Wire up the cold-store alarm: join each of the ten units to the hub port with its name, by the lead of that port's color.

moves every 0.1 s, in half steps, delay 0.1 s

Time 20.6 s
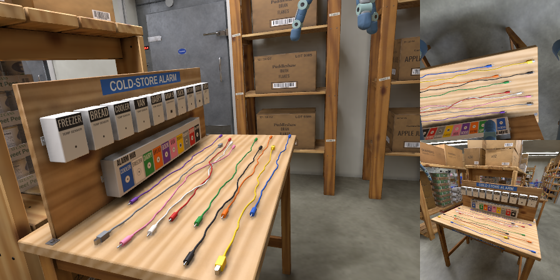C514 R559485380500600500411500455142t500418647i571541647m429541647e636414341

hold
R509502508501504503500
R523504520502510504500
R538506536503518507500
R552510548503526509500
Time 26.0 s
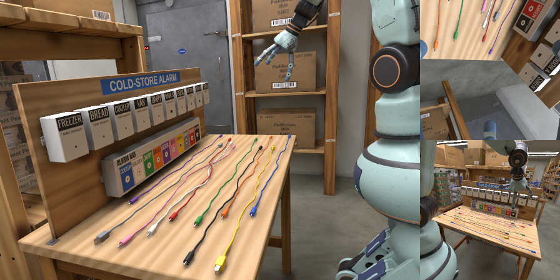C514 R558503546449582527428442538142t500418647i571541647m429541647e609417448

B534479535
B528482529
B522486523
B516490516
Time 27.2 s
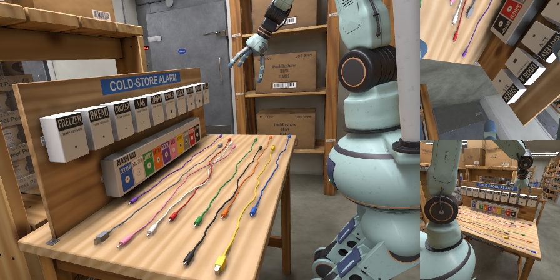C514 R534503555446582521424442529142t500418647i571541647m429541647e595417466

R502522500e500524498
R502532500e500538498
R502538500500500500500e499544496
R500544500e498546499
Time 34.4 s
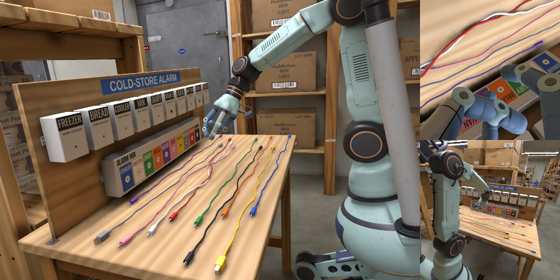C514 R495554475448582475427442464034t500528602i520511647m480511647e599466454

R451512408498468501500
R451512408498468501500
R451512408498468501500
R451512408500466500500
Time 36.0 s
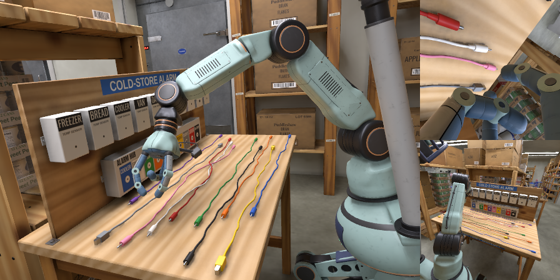C514 R459567402480581446472442423034t500528602i520511647m480511647e553486450

hold
hold
hold
R499518498500496500500
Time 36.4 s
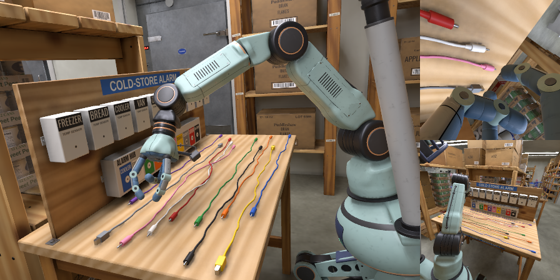C514 R458568400480581445472442424034t500528602i520511647m480511647e551487450

R500538496500492500500
R500552493499490498500
R499556491499488498500
R498554494500492500500
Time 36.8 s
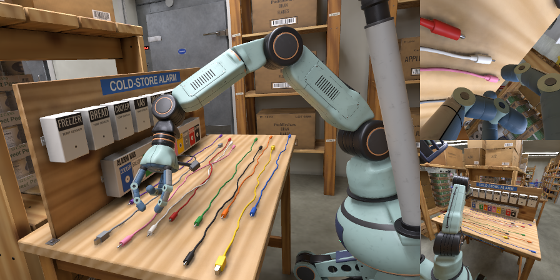C514 R458577399484581444476441422034t500528602i520511647m480511647e548490449

R500548496500496500500
R501534497
R502522499
R500510500
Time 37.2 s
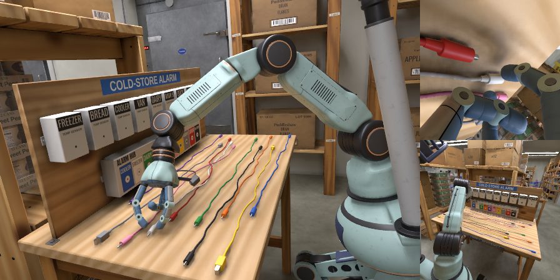C514 R458586398485581443479441422034t500528602i520511647m480511647e543495448

R500504500
hold
hold
Ri492496500m508496500
Ri479488490m521488490
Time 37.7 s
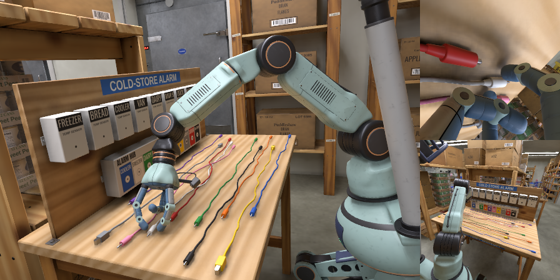C514 R458587398485581443479441422034t500528602i520511647m480511647e543495448

Ri478487488m522487488
Ri479488486m521488486
Ri477490482m523490482
Ri477493483m524493483
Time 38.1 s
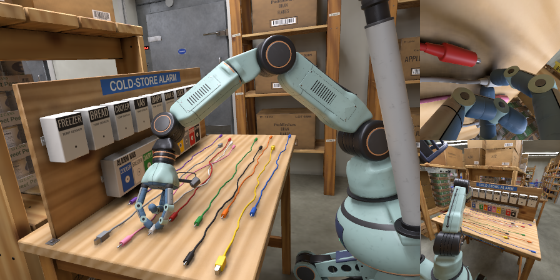C514 R458586398485581443479441422018t500528602i511502643m489502643e543495448

hold
Rm524496484
hold
hold
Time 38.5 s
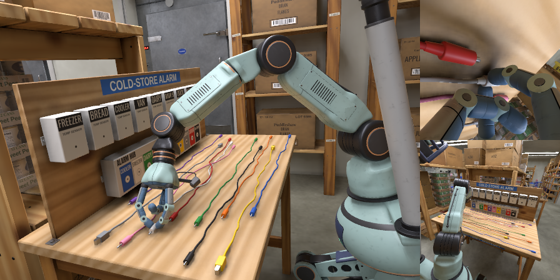C514 R458586398485581443479441422018t500528602i511500642m489500642e543495448

R501486502
R503466501
R505444497
R510432494500498500500
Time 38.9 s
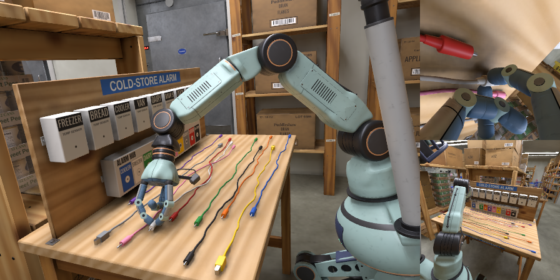C514 R459583398485581443479441422018t500528602i511499642m489499642e544494448

R521426489
R531428485500498500500
R546442476500498500500
R555464470500498500500
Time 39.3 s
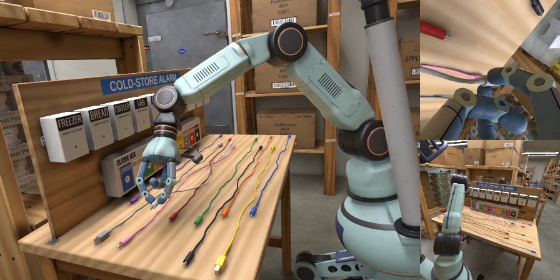C514 R463567396486581443480441422018t500528602i511499642m489499642e552487449

R553508471500496500500
R542548476
R523572483
R506578494502498499500
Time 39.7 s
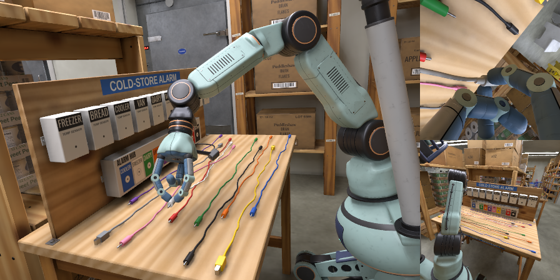C514 R474568390486581443482441421018t500528602i511499642m489499642e558482448

R496570500
R490554504
R493538504
R495524503
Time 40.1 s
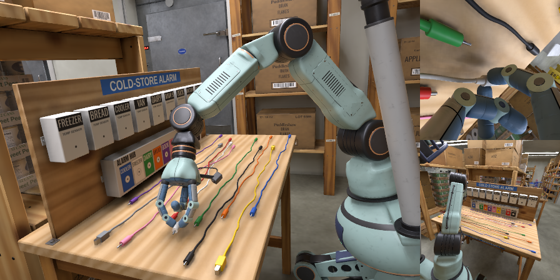C514 R473583389487581443482442421018t500528602i511499642m489499642e552486446

R497512502
hold
hold
hold
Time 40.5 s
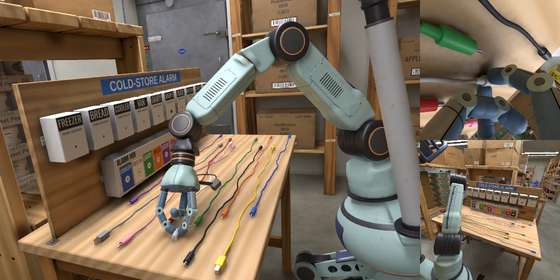C514 R473586390487581443482442421018t500528602i511499642m489499642e551488446

Ri511507499m489507499
Ri511507498m489507498
Ri511507498m489507498
Ri513509502m487509502
Ri504506505m496506505
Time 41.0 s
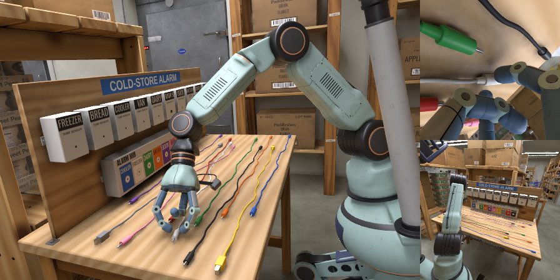C514 R473586390487581443482442421029t500528602i519505639m481505640e551488446

Ri499504506m501504506
Ri496502505m504502505
hold
Ri497500501m503500501
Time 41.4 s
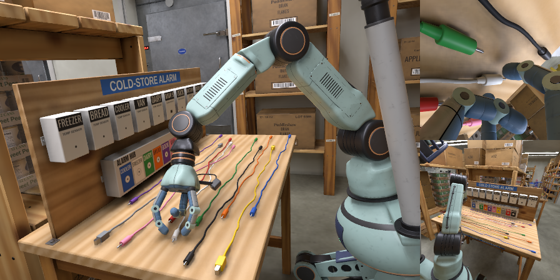C514 R473586390487581443482442421036t500528602i523511645m477511645e551488446

hold
Rm501500500
hold
R499498498
R490482499498504501500
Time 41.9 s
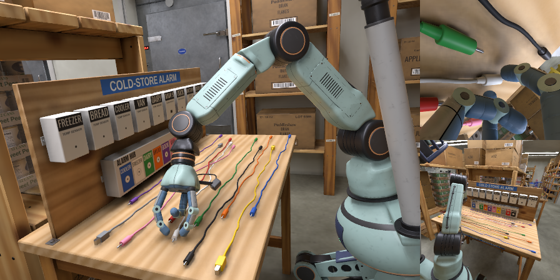C514 R473586390487581443482442421033t500528602i520511646m480511646e551488446

R478466502498510501500
R454456505498514501500
R433456507497514499500
R417460507497516499500
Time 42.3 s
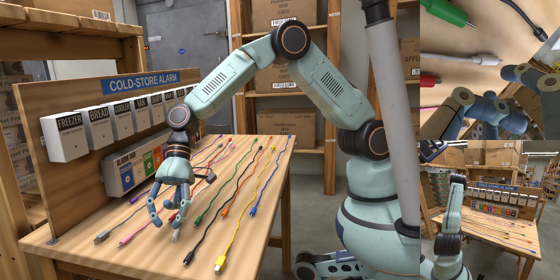C514 R467579390483581444477441422033t500528602i520511646m480511646e551487447

R408466508498516501500
R405472508498516501500
R405480508497516502500
R413488508498516504500
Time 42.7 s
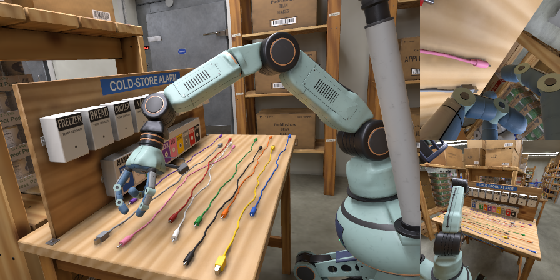C514 R448572392477580445468440426033t500528602i520511646m480511646e543495445

R426496506498514504500
R447508505498510501500
R467516504
R485512502
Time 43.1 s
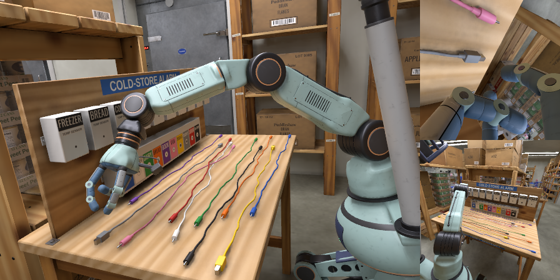C514 R432571394471579446462439430033t500528602i520511646m480511646e534507443

R496502500499500503500
hold
hold
R495518503500502500500
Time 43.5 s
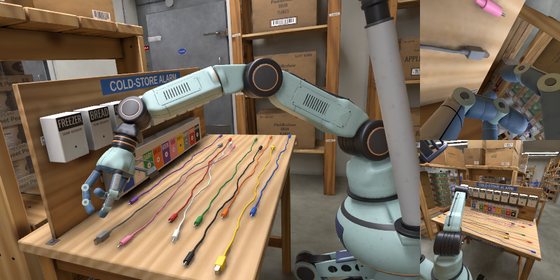C514 R430572394470579446462438431033t500528602i520511646m480511646e533509443

R488536507500504500500
R486548509
R488546507500502500500
R494536506
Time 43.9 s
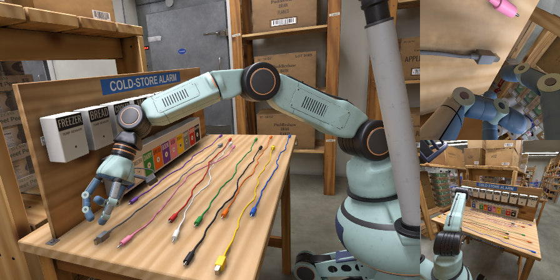C514 R428579395470579447461438432033t500528602i520511646m480511646e531512443

R498524504
R500512500
R503508498
R508506495i501498501
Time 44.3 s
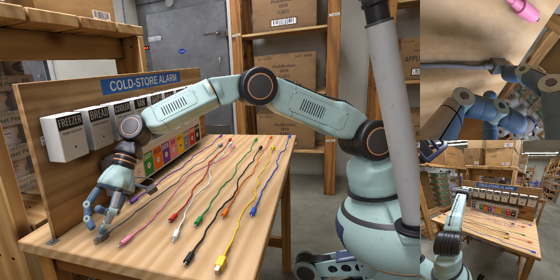C514 R427584396469579447461438432033t500528602i519512646m480511646e529514444

R513504494i503496501
R515504493i505494502
R515506493i507492502
R515506493i505492501
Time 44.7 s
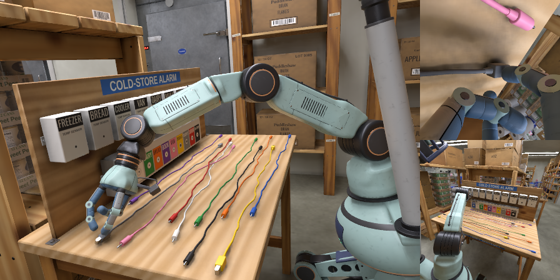C514 R429584395469579446460438432034t500528602i521512647m480511646e531512443

R516502492i500496500
R516500492i496502499
R513498494i495505498
R510496496i496505499
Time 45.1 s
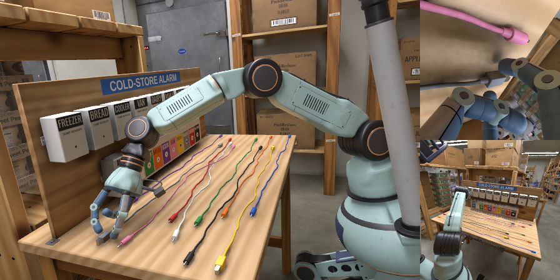C514 R433585393469579447461438432034t500528602i524506648m480511646e533509443

R507494496
hold
Ri500501500
hold
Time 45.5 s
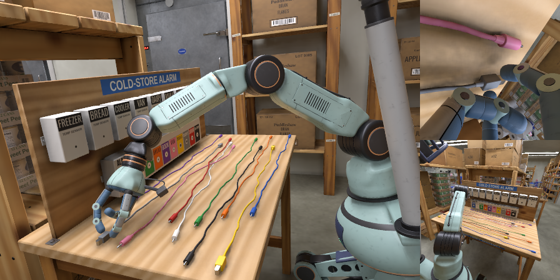C514 R434584393469579447461438432033t500528602i520511647m480511646e534507443

hold
R504498495498494501500
R508496490498490501500
R506502491498494501500
R502508496
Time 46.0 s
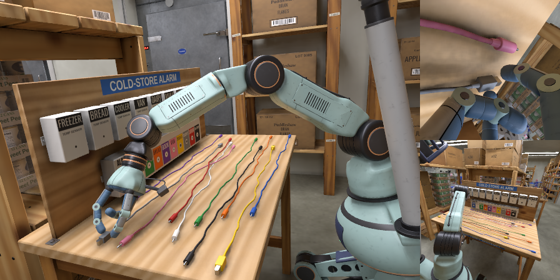C514 R435584391471578445464438431033t500528602i520511647m480511646e534507443

R500508500
R498506501
R494504502m501498501
R492502503m501497501
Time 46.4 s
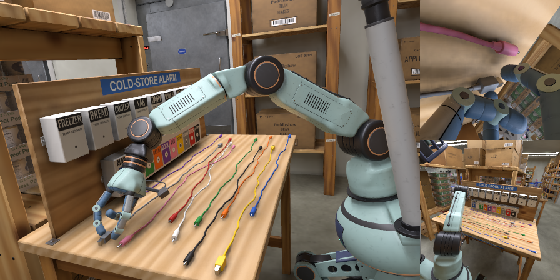C514 R435585391471578444464437431034t500528602i520511647m481513646e534507443

R489500505m500496501
R486500504m499495500
R484502505
R487504506m499497499
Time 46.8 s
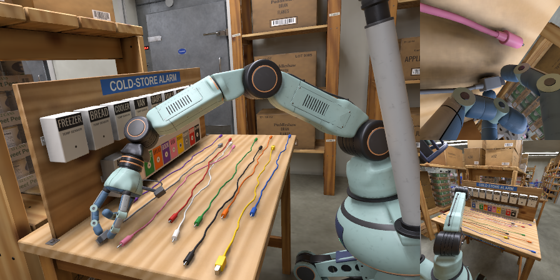C514 R432585392471578444464437431033t500528602i520511647m480509647e532510443

R487504506m500501499
R486504504m500503499
R488506503
R489506505m500502500
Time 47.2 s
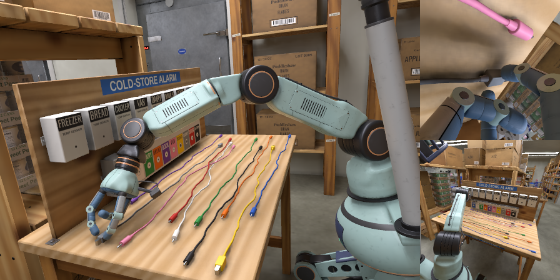C514 R430586393471578444464437431033t500528602i520511647m480510646e530513443

R490504504
R492500503
hold
R498500501
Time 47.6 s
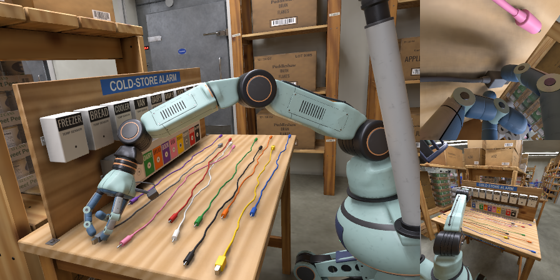C514 R428586394471578444464437431033t500528602i520511647m480511646e529515443

hold
hold
R505504504500502500500
R510506505500504500500
R508504505500504500500
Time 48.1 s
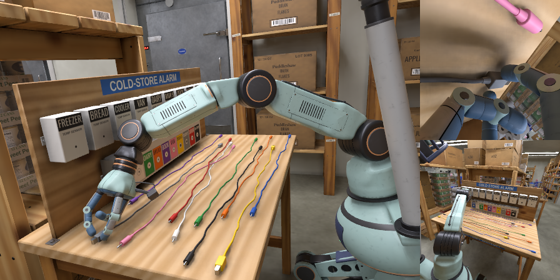C514 R428587394471578445464437431033t500528602i520511647m480511646e529515443

R503502501
hold
hold
Ri497498500m509496500
Ri481489493m522488489
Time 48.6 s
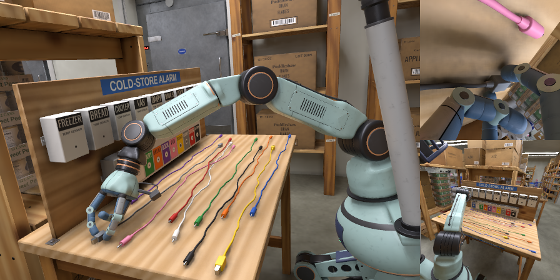C514 R429587395470578445462437432033t500528602i520511647m480511646e530513444

Ri478487488m524487486
Ri477487485m522486484
Ri476488484m523489483
Ri477491485m524492483
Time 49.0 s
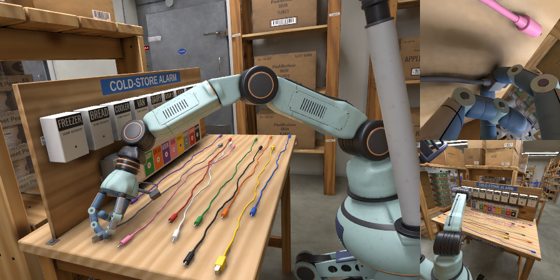C514 R429587395470578445463437432021t500528602i514505644m489502643e530513444

Ri477493486
Ri477494487m523495484
hold
hold
R513490509
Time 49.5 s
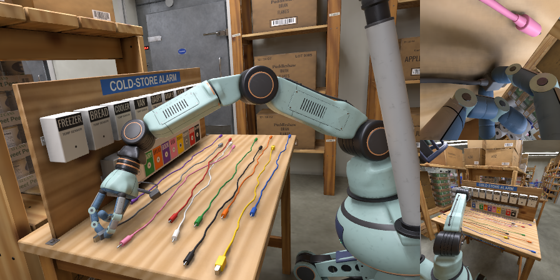C514 R429587395470578445463437432020t500528602i514503644m489501642e530513444

R523472518
R536458539499502498500
R542460559493504497500
R543468572485510495500
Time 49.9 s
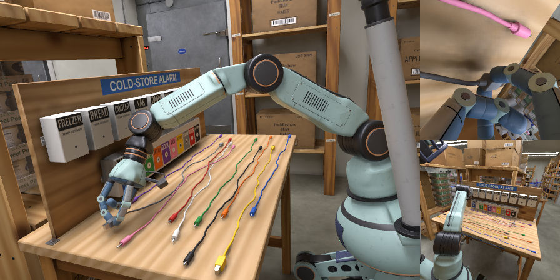C514 R435580401469577445461437433020t500528602i514501643m488499641e534506446

R541478576476516492500
R543482584472520489500
R545484590472520489500
R545486594472520489500
